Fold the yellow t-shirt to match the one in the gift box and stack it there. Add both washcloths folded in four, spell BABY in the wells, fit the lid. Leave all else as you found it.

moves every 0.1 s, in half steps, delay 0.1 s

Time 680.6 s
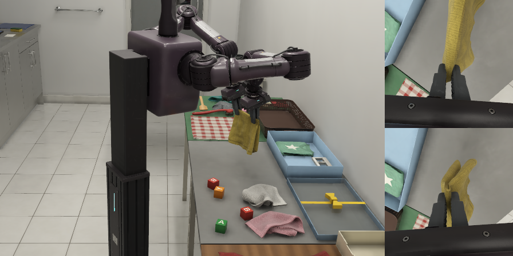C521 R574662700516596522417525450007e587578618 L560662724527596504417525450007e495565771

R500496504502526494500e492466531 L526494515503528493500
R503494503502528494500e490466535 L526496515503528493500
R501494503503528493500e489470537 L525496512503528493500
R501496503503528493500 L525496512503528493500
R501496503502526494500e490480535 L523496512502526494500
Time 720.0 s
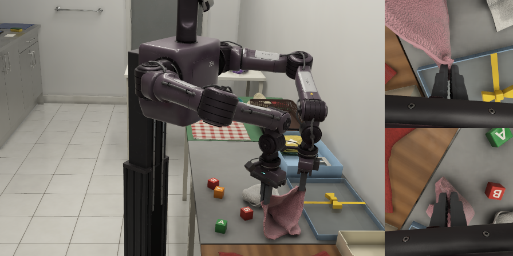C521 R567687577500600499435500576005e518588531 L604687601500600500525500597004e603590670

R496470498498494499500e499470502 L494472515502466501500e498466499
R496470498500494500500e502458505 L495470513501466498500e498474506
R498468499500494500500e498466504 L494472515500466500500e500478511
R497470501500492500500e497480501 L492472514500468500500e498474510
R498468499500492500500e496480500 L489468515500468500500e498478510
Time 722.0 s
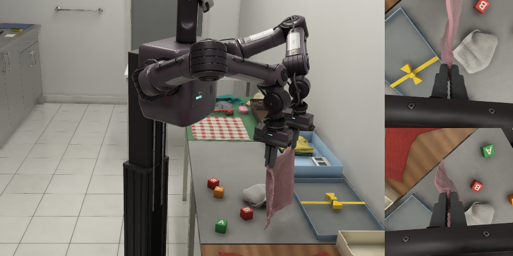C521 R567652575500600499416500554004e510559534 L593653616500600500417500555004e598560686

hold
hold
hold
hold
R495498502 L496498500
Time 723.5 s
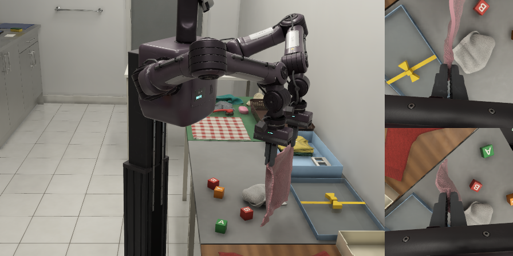C521 R567652575500600499416500554004e510559534 L593652616500600500415500553004e598559686

hold
hold
hold
hold
hold
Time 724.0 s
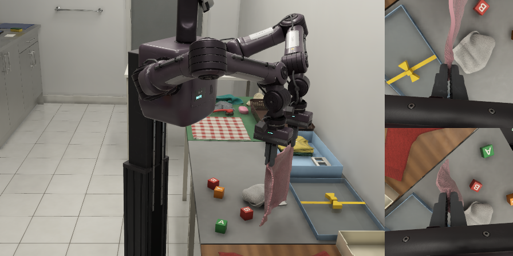C521 R567652575500600499416500554004e510559534 L593652616500600500415500553004e598559686

hold
hold
hold
hold
hold
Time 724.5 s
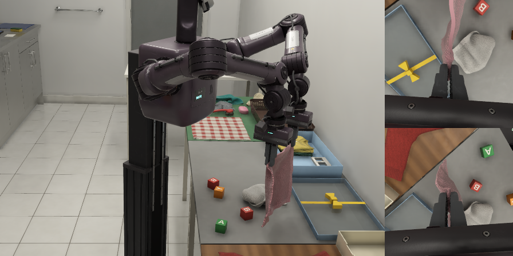C521 R567652575500600499416500554004e510559534 L593652616500600500415500553004e598559686

hold
hold
hold
hold
hold
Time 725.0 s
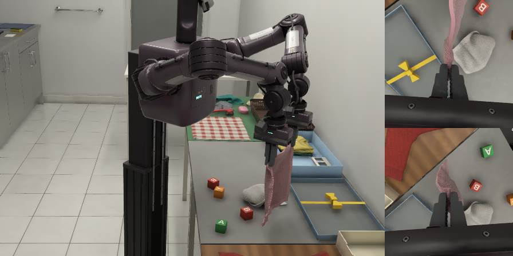C521 R567652575500600499416500554004e510559534 L593652616500600500415500553004e598559686

hold
hold
hold
hold
hold
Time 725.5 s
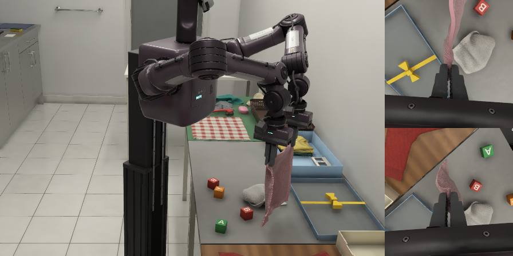C521 R567652575500600499416500554004e510559534 L593652616500600500415500553004e598559686

hold
B500500501
B498504507
B494510518
B489517532
B485523545
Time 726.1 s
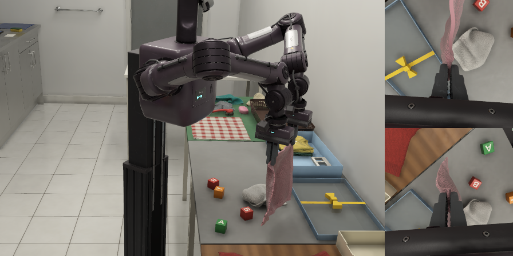C521 R570652582500600500413500549004e515559540 L594652625500600501413499549004e596559697

B482529555
B479533563
B477536569
B475538573
L496498498 B474538574
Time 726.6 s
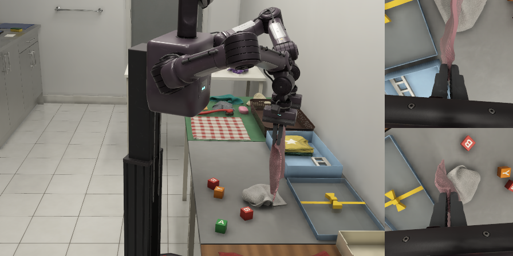C521 R581652623500600499404500529004e534558564 L595652670500600500404500529004e583559733

B475536572
B477534569
B479532563
B482528553
B486522542
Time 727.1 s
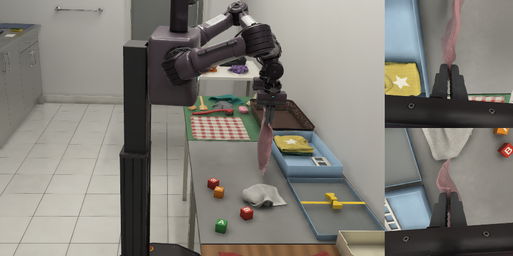C521 R581651672501600499400501503004e552558604 L583652721500600500400500503004e555559780

B491516531
B495509518
hold
hold
hold
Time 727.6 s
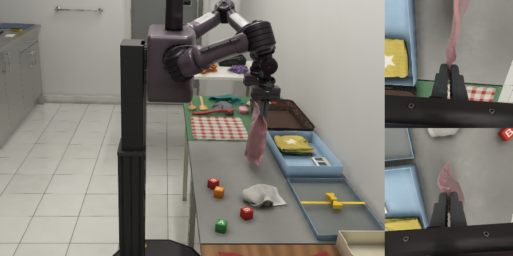C521 R580652686500600499400500496004e556559619 L577652734500600500400500495004e541559794

hold
hold
hold
R497498501
hold
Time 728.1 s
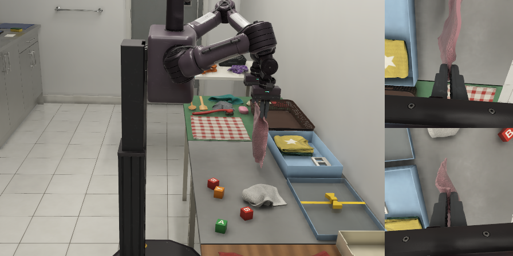C521 R579652686501600499400501496004e556559619 L577652735500600500400500495004e541559795

hold
hold
hold
hold
hold
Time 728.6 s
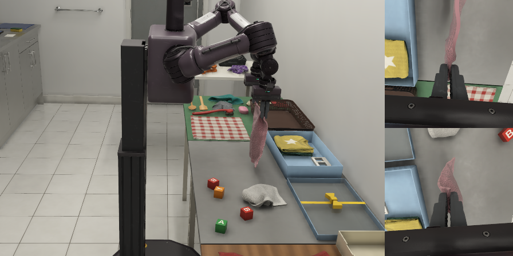C521 R580652686500600499400500496004e556559620 L577652734500600500400500495004e541559795

hold
hold
hold
hold
hold
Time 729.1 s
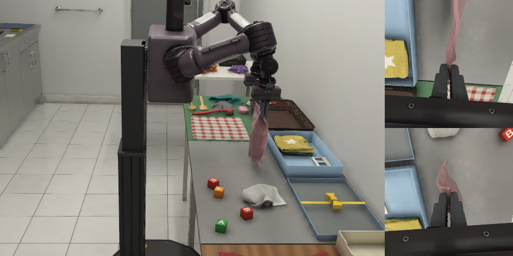C521 R580652686501600499400500496004e556559620 L577652734500600500400500495004e541559795

hold
hold
hold
hold
hold
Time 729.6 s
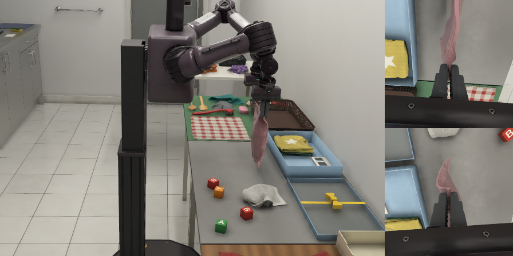C521 R580652686501600499400500496004e556559620 L577652734500600500400500495004e541559795

hold
hold
hold
hold
hold
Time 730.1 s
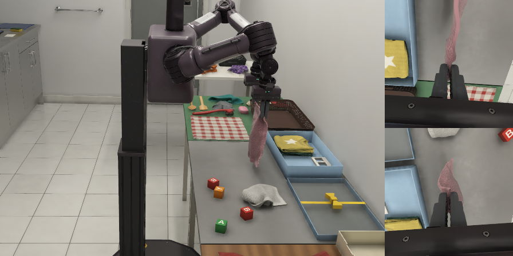C521 R580652686501600499400500496004e556559620 L577652734500600500400500495004e541559795

hold
hold
hold
hold
hold
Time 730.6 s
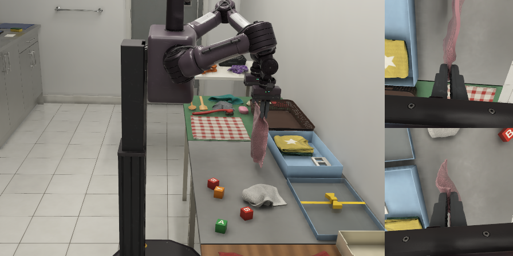C521 R580652686501600499400500496004e556559620 L577652734500600500400500495004e541559795

hold
hold
hold
hold
hold
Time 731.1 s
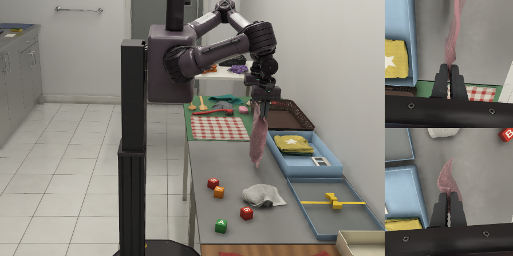C521 R580652686501600499400500496004e556559620 L577652734500600500400500495004e541559795

hold
hold
hold
hold
hold
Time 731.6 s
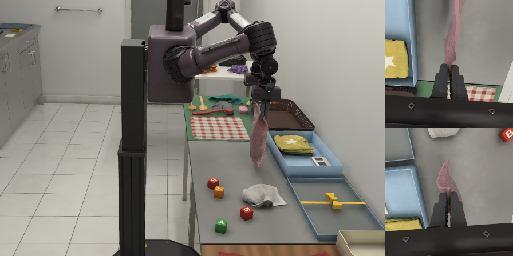C521 R580652686501600499400500496004e556559620 L577652734500600500400500495004e541559795

hold
hold
hold
hold
hold
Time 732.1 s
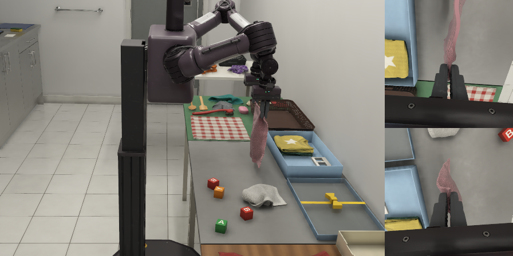C521 R580652686501600499400500496004e556559620 L577652734500600500400500495004e541559795

hold
R494512498 L494512498
R492526494 L492526499
R492532494 L492530499
R492530494502498501500 L490530498498498499500
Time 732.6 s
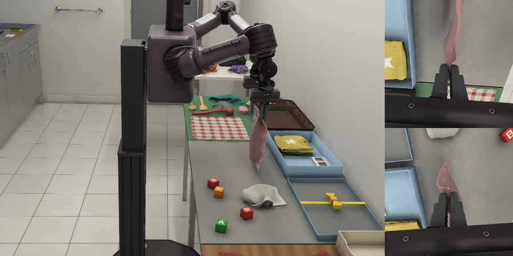C521 R579655685501600499400501495004e556560619 L576656734500600500400500496004e542561795

R492530494 L490530498
R492528494 L489528500501498498500
R486524497502498496500 L487524501502498496500
R484518498500498494500 L485518500500498494500
R482514497501500492500 L483514499499500491500
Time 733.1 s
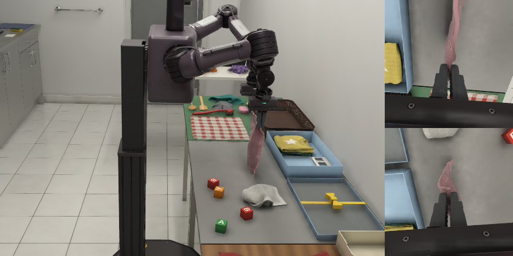C521 R576664684502600500400502494004e558565618 L574664734502600500400502494004e543565796

R482514497501500492500 L483514499499500491500
R484516496499500491500 L482516501501500492500
R484516496499498493500 L483516499501500492500
R479514498500498494500 L481514499500498494500
R477514499500500494500e501502503 L477514499500498496500e503502499
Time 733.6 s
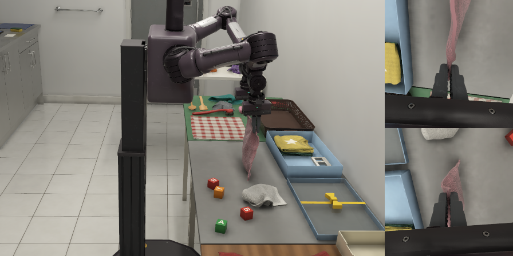C521 R572668683509600500401509494004e558566617 L570668734509600500401509495004e543567797

R475514498500500494500e502502505 L475514498500500494500
R475514498e504506502 L473514498500500494500
R473516498500500496500e505508504 L473514498500500496500
R476516496500500494500 L476514496500500496500
R477514499 L477514497500500496500
